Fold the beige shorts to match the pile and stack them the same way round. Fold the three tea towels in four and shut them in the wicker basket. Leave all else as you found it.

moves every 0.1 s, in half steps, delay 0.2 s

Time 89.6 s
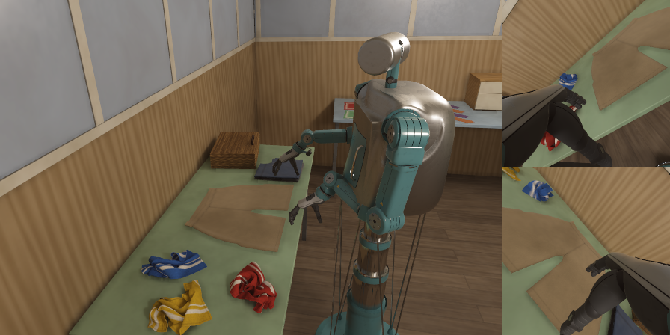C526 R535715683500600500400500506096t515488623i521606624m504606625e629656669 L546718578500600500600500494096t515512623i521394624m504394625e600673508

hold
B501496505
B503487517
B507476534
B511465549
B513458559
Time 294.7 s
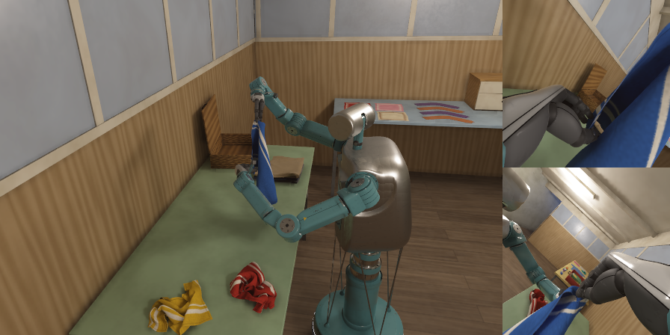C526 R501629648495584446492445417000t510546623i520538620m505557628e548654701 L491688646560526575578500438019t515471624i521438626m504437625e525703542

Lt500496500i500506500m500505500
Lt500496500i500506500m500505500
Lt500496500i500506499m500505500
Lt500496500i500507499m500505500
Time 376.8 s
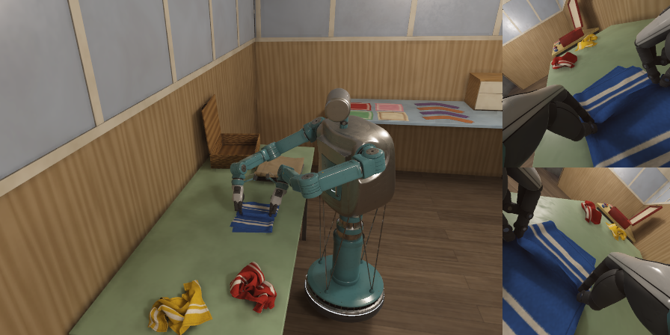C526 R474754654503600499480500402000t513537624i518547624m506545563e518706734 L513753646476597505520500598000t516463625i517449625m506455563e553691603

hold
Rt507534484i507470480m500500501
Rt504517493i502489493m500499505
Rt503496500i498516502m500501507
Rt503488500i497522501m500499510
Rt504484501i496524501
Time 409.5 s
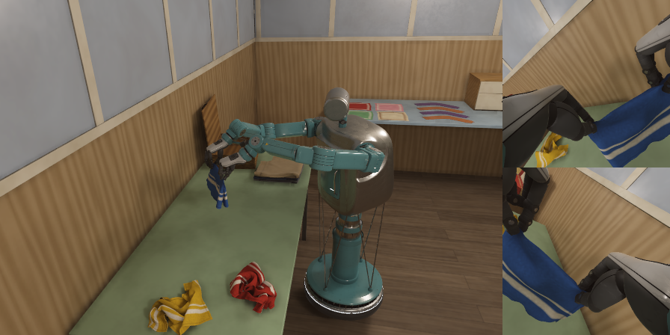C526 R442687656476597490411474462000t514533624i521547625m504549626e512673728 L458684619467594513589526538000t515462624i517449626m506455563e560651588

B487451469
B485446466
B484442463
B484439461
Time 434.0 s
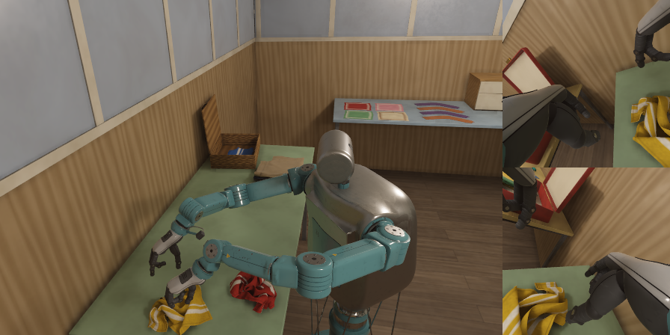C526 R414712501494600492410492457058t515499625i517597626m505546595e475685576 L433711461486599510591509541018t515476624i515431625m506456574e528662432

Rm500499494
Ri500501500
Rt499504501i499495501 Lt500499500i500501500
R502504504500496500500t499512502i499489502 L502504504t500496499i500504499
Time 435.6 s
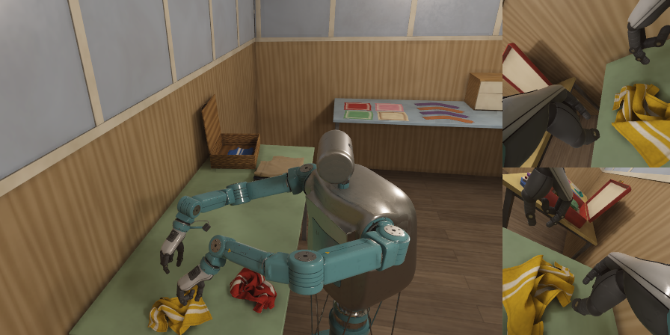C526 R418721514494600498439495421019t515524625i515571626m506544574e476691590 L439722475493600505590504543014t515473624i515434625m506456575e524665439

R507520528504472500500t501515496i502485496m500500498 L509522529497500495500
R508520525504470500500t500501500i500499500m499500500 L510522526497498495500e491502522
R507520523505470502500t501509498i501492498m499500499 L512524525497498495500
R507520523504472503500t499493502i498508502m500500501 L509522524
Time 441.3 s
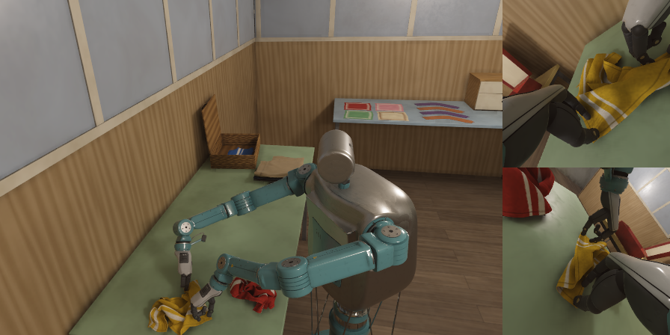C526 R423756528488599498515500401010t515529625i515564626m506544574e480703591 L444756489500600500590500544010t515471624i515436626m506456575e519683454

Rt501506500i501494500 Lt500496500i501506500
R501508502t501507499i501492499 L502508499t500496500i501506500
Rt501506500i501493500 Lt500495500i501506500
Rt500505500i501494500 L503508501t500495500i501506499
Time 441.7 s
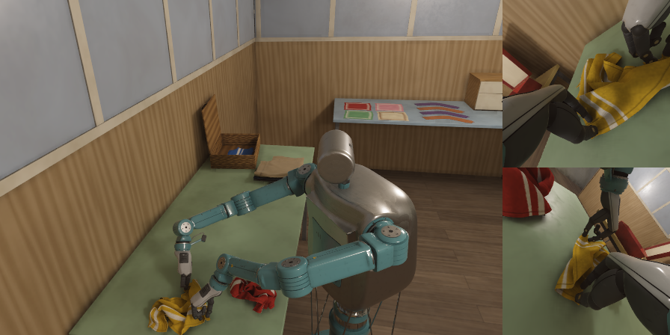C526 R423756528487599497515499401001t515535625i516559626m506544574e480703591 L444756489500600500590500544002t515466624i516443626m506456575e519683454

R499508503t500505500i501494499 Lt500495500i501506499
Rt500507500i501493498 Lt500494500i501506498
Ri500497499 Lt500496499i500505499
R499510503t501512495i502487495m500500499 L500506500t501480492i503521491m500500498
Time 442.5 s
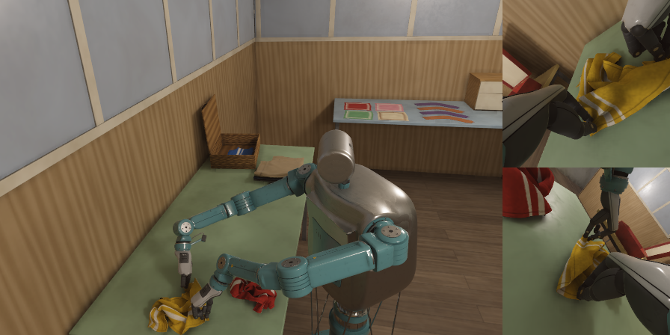C526 R423756528488599498515500401000t513541626i517549625m506544573e481703591 L444756489500600500590500544000t515461625i517447626m506456573e519683454

Rt512534481i506476482m500500497 Lm500500497
R499504498t512531483m500500497 Lm500500497
R500506500i505480485m500500497 Lm500500497
R500506500m500500497 Lm500500497
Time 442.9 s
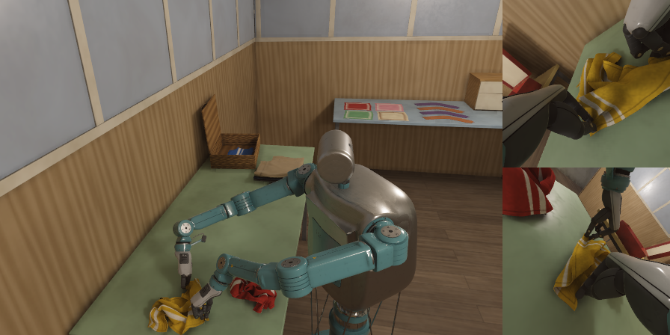C526 R423757529488599498515500401000t507553621i520534618m506546570e481704591 L444756489500600500590500544000t515461625i517447626m506456569e519683454

R498508501m500500497 Lm500500497
Ri505479484 Lm500500497
Rm500500498 Lm500500497
Lm500499498
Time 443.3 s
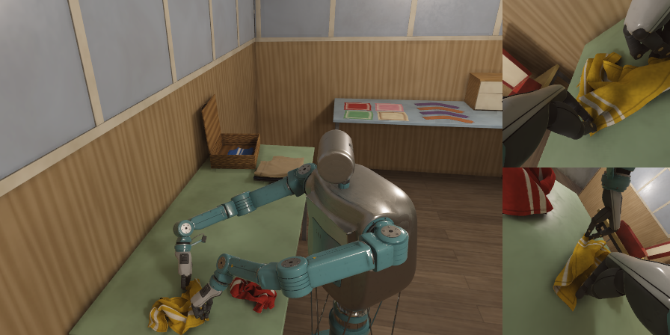C526 R423757529488599498514500401000t507554621i520535619m506548569e481704591 L444756489500600500590500544000t515461625i517447626m506456566e519683454

R499508498 L500508500
hold
R500508500
R500508500
hold
Ri504482486
R500506500 L502506499
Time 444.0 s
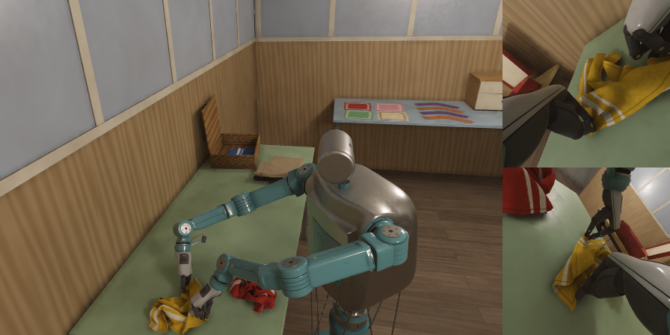C526 R423757529487599498514500401000t506556620i520532617m506550569e481704591 L444756489500600500590500544000t515461625i517447626m506455563e519683454

R500502500501504497500t513527484 L502502499
R498494501501508497500 L500494500
R497484504501512497500 L500484500
R497476504501514497500m500498499 L500476500
R497474504499516498500 L500474500
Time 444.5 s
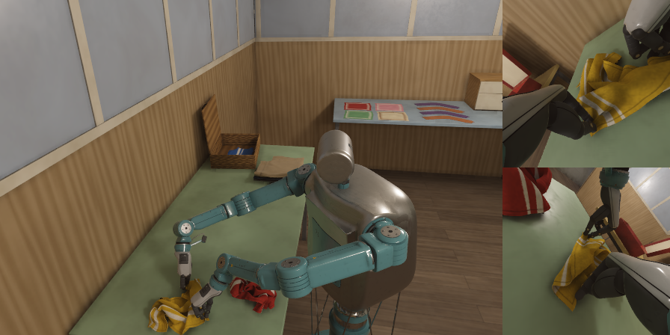C526 R422756529489599499511500401000t507557619i520532617m506550568e481704592 L444755489501600500590499544000t515461625i517447626m506455563e519683454

R497474504499516498500t512525485 L500476500
R496474506501516497500t508487505i496519508m501498500 L499474498
R497474504501516497500t508486505m501496502 L500474500
R497474504499516498500i497517507m501495503 L500474500
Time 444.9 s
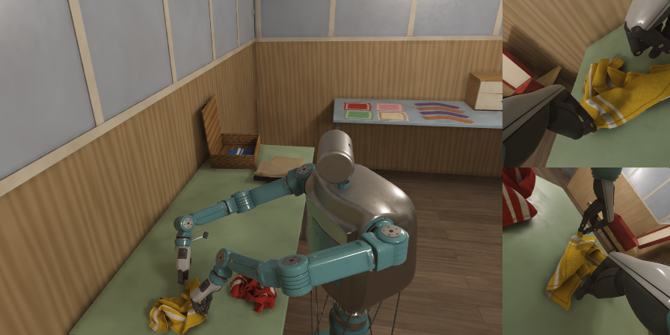C526 R422751530490600500499500400000t507557619i520532617m506550568e481703595 L445750489501600500590499544000t515461625i517447626m506455563e519680453

R497476504499514498500t511520489i504483490m500497500 L500476500
R497482504501512497500t510519491i504485491m500500497 L500482500
R497488504502508499500t508510496i502493496m500500497 L500488500
R498494501500504500500t506500501i500504502m500500497
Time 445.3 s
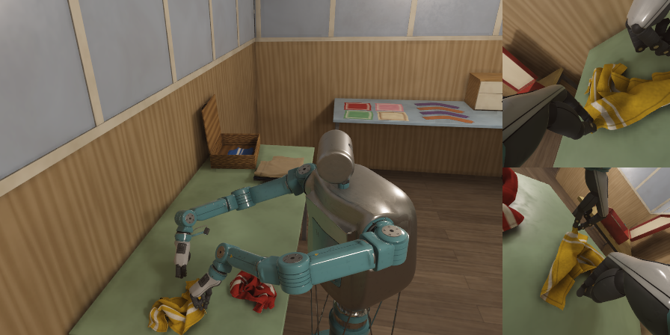C526 R421746531492600501488500401000t508553620i519538620m506546570e481701598 L444744489501600500590500544000t515461625i517447626m506455563e519677452

Rt506493504i500512504m500500497
Rt506493504
Rt505495503m500498499
Rm500497500
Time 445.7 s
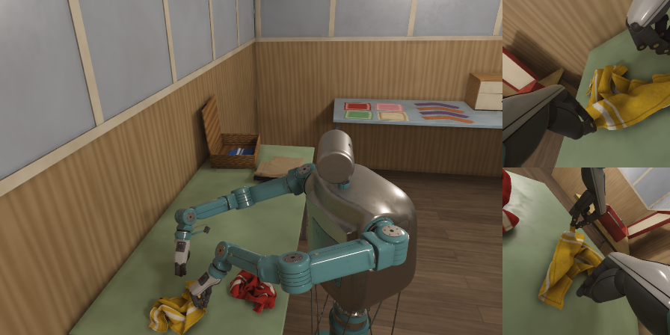C526 R421744531492600502485500401000t508551621i519540621m506547567e480701599 L444743489501600500590499544000t515461625i517447626m506455563e519676451

Rt502496502i501505502
Rt502493502i502508503m500498501
Rt500484505i500526508m500497515
Rt501466504i502543507m498509540
Rt499452501i505551502m498540555
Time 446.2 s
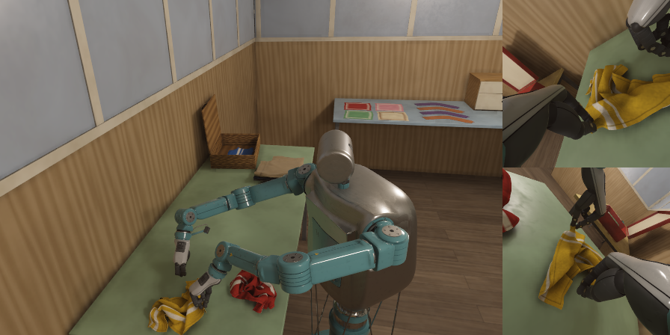C526 R421744531492600502485500401000t508547623i520545621m506544567e480701599 L444743489501600500590499544000t515461625i517447626m506455563e519676451

Rt502457497i503539497m498558543
Rt505469495i501523496m499553520
Rt505482496
Rm500514499
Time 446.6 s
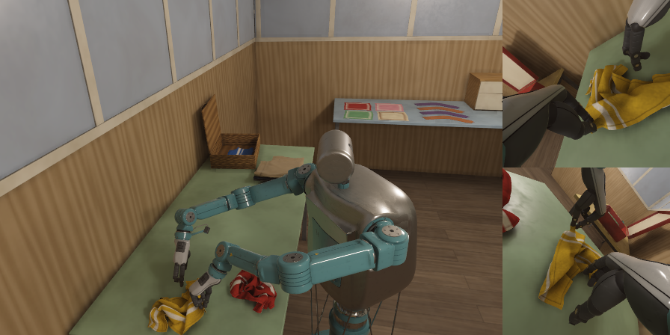C526 R421744531492600502485500401077t509500625i524599626m504585625e480701599 L444743489501600500590499544000t515461625i517447626m506455563e519676451

Rt502496500i499501500m500506500
hold
Ri499501500
Ri499501500
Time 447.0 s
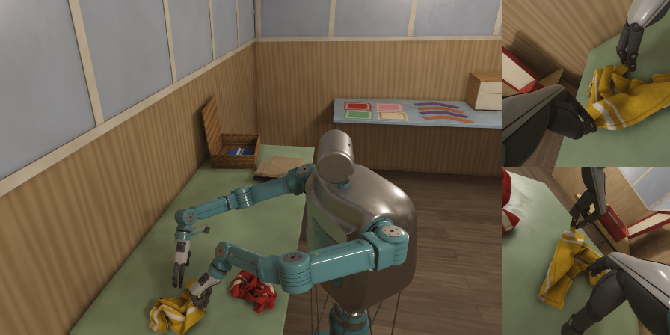C526 R421744531492600502485500401096t514487623i523604624m504606625e480701599 L444743489501600500590499544000t515461625i517447626m506455563e519676451

Rt501500500
hold
Rt501503501m500499500
Rt500511501i499494501m500493500
R500502500500498500500t500516501i499489501m500488500
R503502501t500514501i500488501m500488500
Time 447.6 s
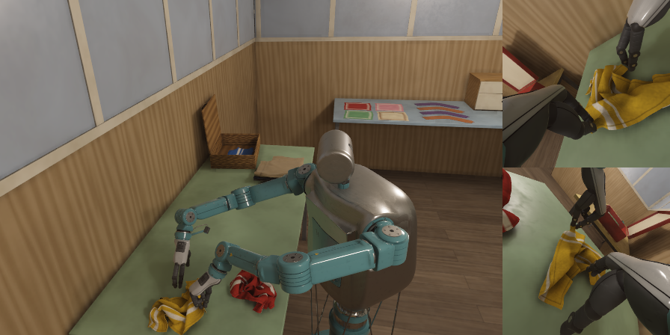C526 R421744531492600502485500401096t515489623i522605624m504606625e480701599 L444743489501600500590499544000t515461625i517447626m506455563e519676451

R503502501499496498500t500512500i500488500m500488500
R503502501501496497500t500513500i500489500m500488500
R502502499501496497500t500512500i500489500m500488500
R502504499499496498500t500512500i500489500m500488500
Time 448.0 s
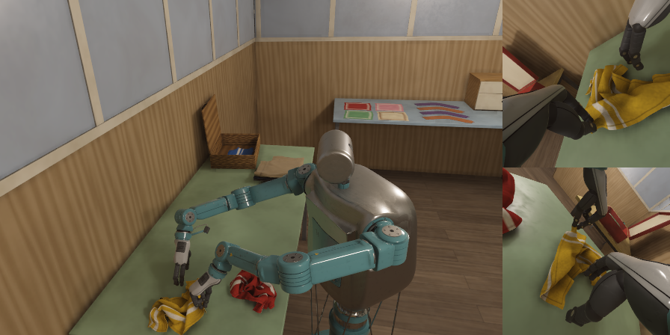C526 R422745531493600501487500401070t515506625i521590626m504592625e480701599 L444743489501600500590499544000t515461625i517447626m506455563e519676451

R503504501499496498500t500510500i500489500m500488500
R503504501499494498500t500509500i500488500m500488500
R502502499t500501500i500495500m500495500
R502502499499496498500t501509498i500493499m500496499
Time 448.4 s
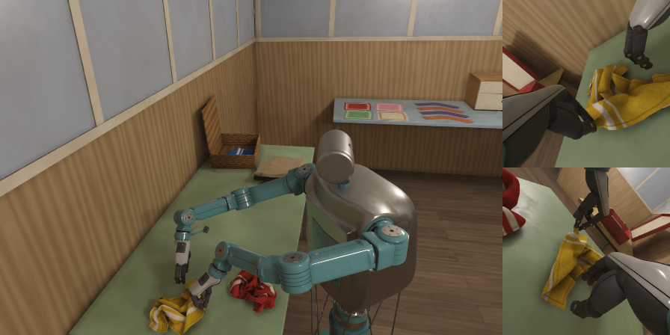C526 R422746531494600501490500400042t515520625i521577626m504577625e480701598 L444743489501600500590499544000t515461625i517447626m506455563e519676451

R502504499501496497500t500501500i500497500m500497500
R502504499501496497500t500503500i500495500m500495500
R503504501499496498500t500504500i500496500m500498500
R503502501499496498500t501520494i500486496m500493498
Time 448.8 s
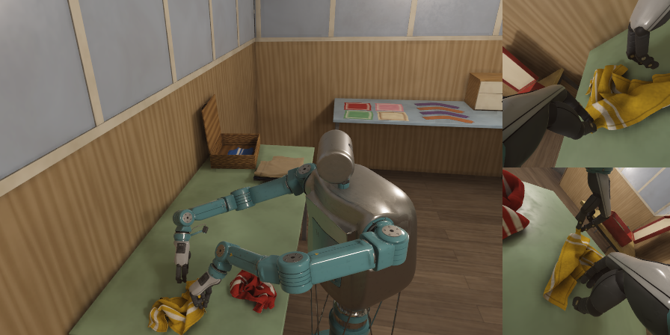C526 R422746531496600501494500400030t516525624i521569625m504571625e480701597 L444743489501600500590499544000t515461625i517447626m506455563e519676451

R503504501501496497500t500503499i500497499m500498499
R502502499501496497500t499496501i500503501m500499501
R503502501499496498500m500502501
R503502501500496500500
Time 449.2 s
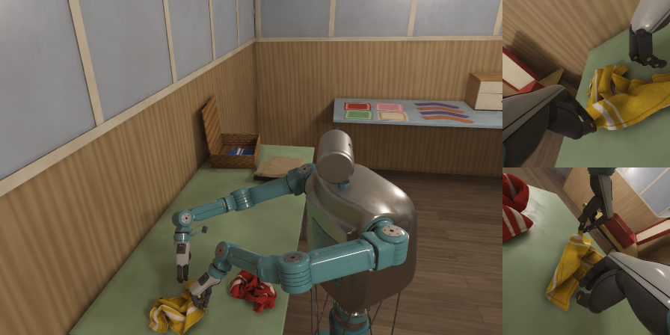C526 R423747531498600501497500400013t516535622i521561624m504566624e480701596 L444743489501600500590499544000t515461625i517447626m506455563e519676451

R503504501500496500500i500501500
hold
hold
hold
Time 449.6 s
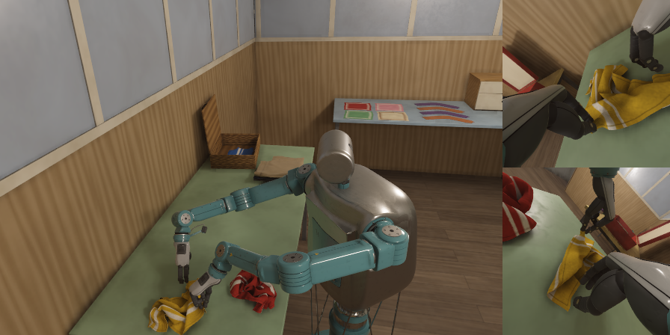C526 R424747531498600500499500400026t515526624i521567626m504567625e480701595 L444743489501600500590499544000t515461625i517447626m506455563e519676451

R500504500
R500510500
R502516499
R502520499
R502520499
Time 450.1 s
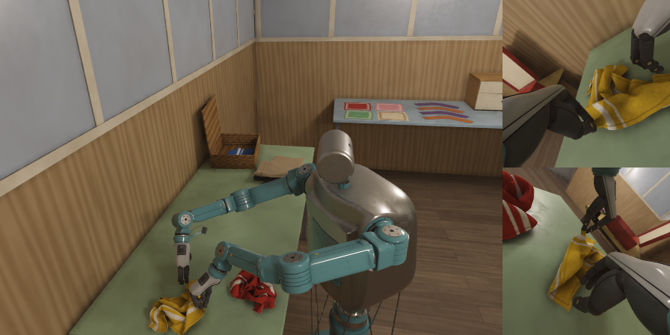C526 R424749531498600500500500400026t515526624i521567625m504567625e480701595 L444743489501600500590499544000t515461625i517447626m506455563e519676451

R502520499
R502516499499500498500
R500512500
R500506500
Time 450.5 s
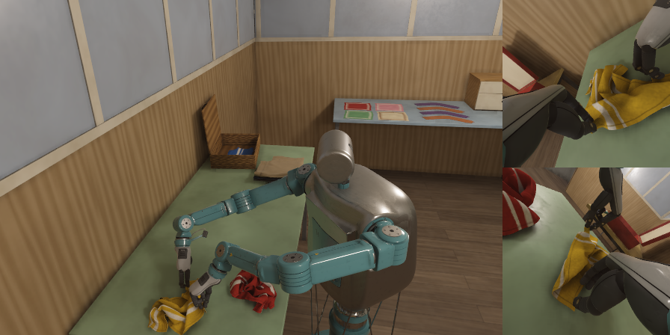C526 R424753531498600500500500400026t515526624i521567625m504567625e481703594 L444743489501600500590499544000t515461625i517447626m506455563e519676451

hold
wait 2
R500502500
R500506500
R500508500
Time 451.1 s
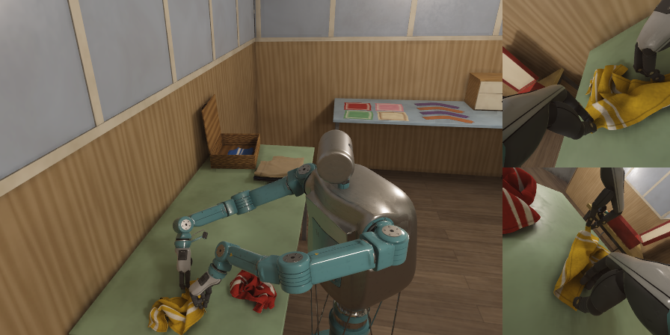C526 R424754531499600500500500400026t515526624i521567625m504567625e481703594 L444743489501600500590499544000t515461625i517447626m506455563e519676451

R500506500
R500506500
R500506500
R499506498
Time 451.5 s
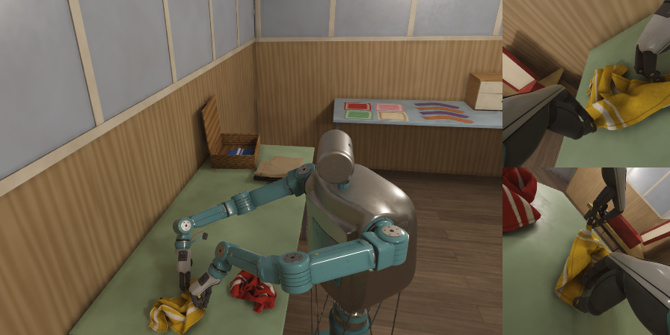C526 R424755531499600500499500400026t515526624i521567625m504567625e481704593 L444743489501600500590499544000t515461625i517447626m506455563e519676451

R500508500
Rt501500500
hold
Ri500501500
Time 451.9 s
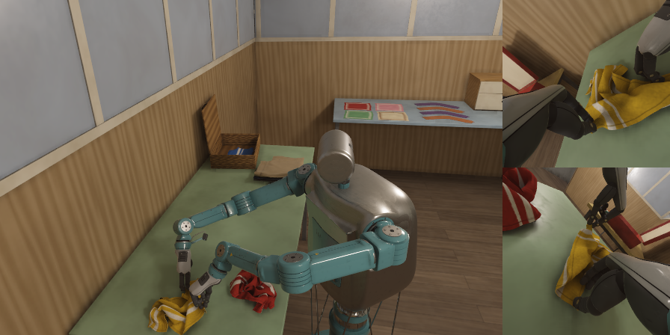C526 R424756531499600499500499400026t515526624i521566625m504567625e481704593 L445743489501600500590499544000t515461625i517447626m506455563e519676451

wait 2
Rt501505500i500497500m500495500
hold
Rt500505500i500496500
Rt500504500i500496500m500495500
Rt500504500i500496500m500495500
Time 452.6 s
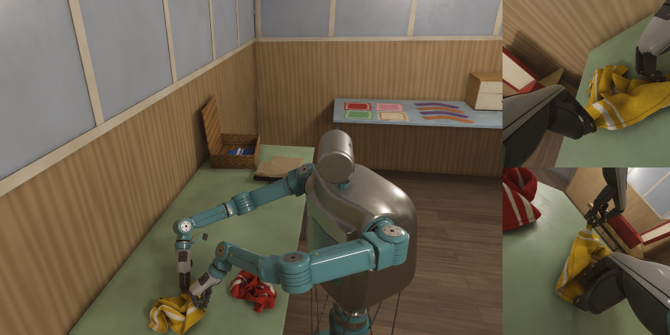C526 R424756531499600500500500400020t515529624i521565625m504563625e481704593 L445743489501600500590499544000t515461625i517447626m506455563e519676451

Rt500504500i500496500m500495500
Rt500504500i500496500m500495500
Rt500504500i500496500m500495500
Rt500504500i500496500m500495500
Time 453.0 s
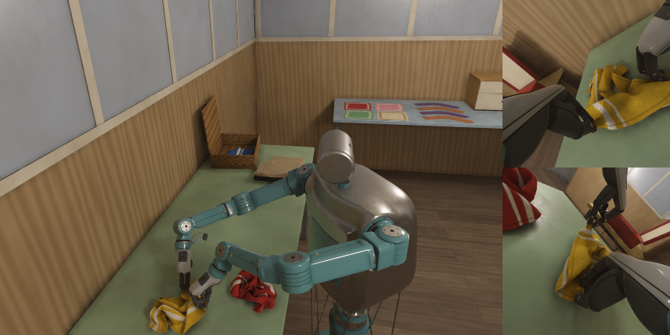C526 R424756531499600500500500400011t515533624i521560625m504558625e481704593 L445743489501600500590499544000t515461625i517447626m506455563e519676451

Rt500505500i500496500m500495500
Rt500505500i500495500m500495500
Rt500505500i500495500m500495500
Rt500505500i500495500m500495500
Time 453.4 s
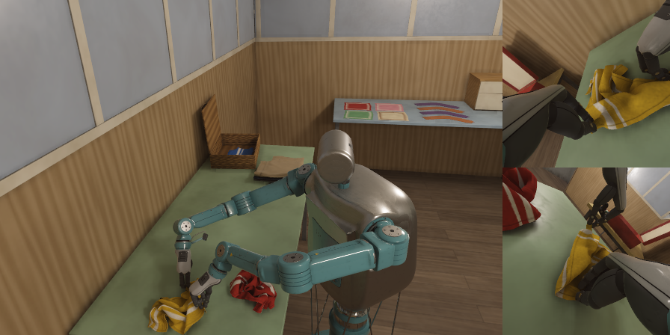C526 R424756531499600499500499400002t515537625i521556625m504552625e481704593 L445743489501600500590499544000t515461625i517447626m506455563e519676451

Rt500507500i500494500
R501508502t500508499i500498499
Rt501510497i499493498m501497499
Rt503525490i498483493m501492496
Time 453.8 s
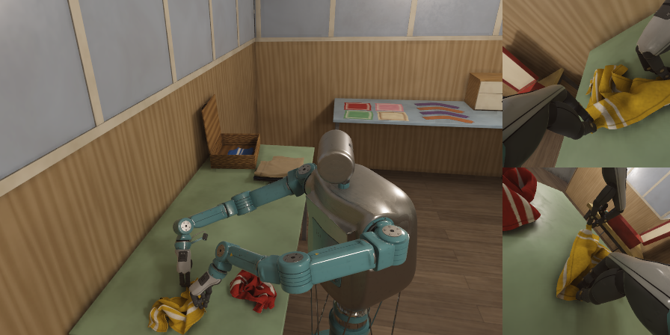C526 R424756530499600499500499400000t515539626i521554627m504547626e481704593 L445743489501600500590499544000t515461625i517447626m506455563e519676451

R501508502t505538480i497475487m501488492
Rt506541477i498472485m501487492
R500506500
R500506500
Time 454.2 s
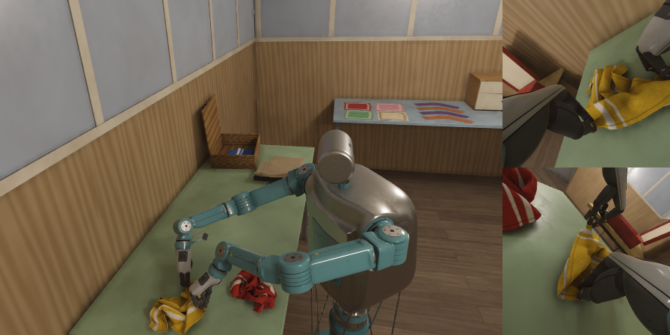C526 R424756531499600500500500400000t514541625i519552626m504545625e481704593 L445743489501600500590499544000t515461625i517447626m506455563e519676451

Rt506536479
R500506500i497478487
hold
hold
R501508502i497479488
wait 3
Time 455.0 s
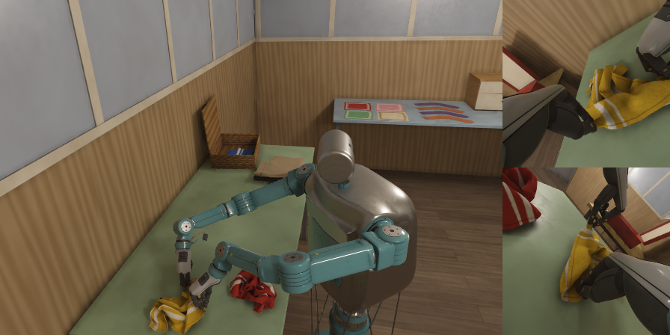C526 R424756531498600499500499400000t513547623i521546624m504546625e481704593 L445743489501600500590499544000t515461625i517447626m506455563e519676451

hold
R499502503502504499500
R499496503502508499500
R499486503500510500500
R497476504500512500500
R496474506500514500500
R497474504500514500500
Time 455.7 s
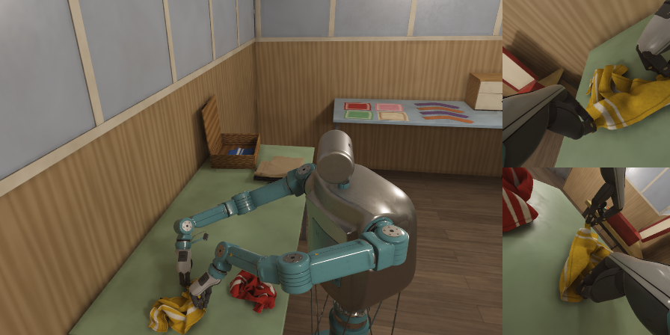C526 R424756531499600500496500400000t513548623i521547624m504546625e481704595 L444743489501600500590499544000t515461625i517447626m506455563e519676451

R498474505500514500500
R497474504500514500500
R495474504500514500500t502496501i500504501m500504500
R495474504500514500500
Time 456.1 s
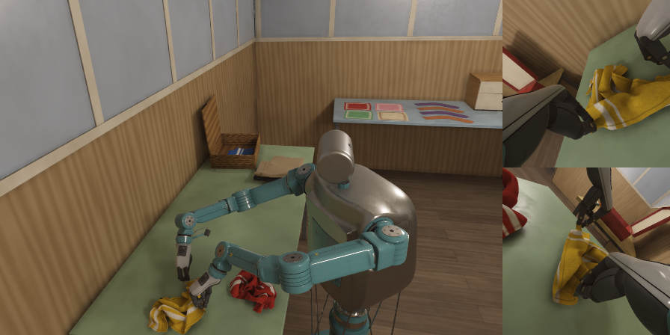C526 R423749532499600501485500401000t513548623i521547624m504546625e481703599 L444743489501600500590499544000t515461625i517447626m506455563e519676451

R497480504500512500500
R499486503500508500500t503515493i498487495m500496497
Rt503517492i499486494m500495497
Rt502510495i499491496m500497498
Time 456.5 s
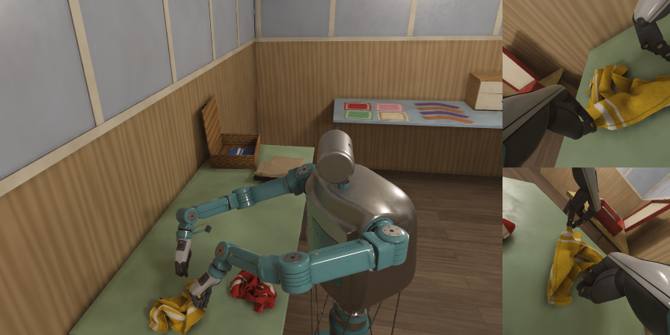C526 R423744533499600501475500403000t514546623i522552626m504549625e481702601 L444743489501600500590499544000t515461625i517447626m506455563e519676451

R500500500t501500499i499498499m500501500
Rt500496500i498503501m500502501
Rt500496500
R502502499498498501500t500490502i501506502m499507502
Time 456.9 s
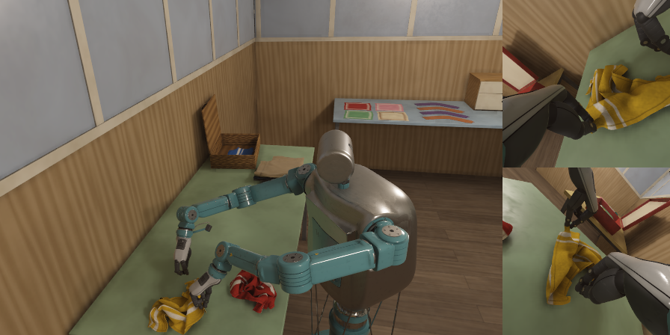C526 R423743533499600501473501404000t514549622i524548625m503549624e481702602 L444743489501600500590499544000t515461625i517447626m506455563e519676451

R502504499494494501500t499479502i501517502m499515502
R504504498489490501500t499472502i502525502m499522502
R503504496487488502500t500478500i500521500m500515499
R505506496487488502500t501487500i499513499m501512499
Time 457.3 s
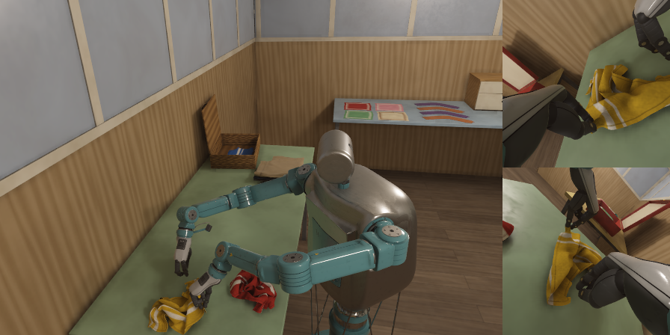C526 R423744533498600499475499403001t513540623i524555627m503556626e482702602 L444743489501600500590499544000t515461625i517447626m506455563e519676451

R505508496487486502500t501495500i498504499
R505506496486486502500t501499501i498501499
R503506496486486502500
R504508498487486502500
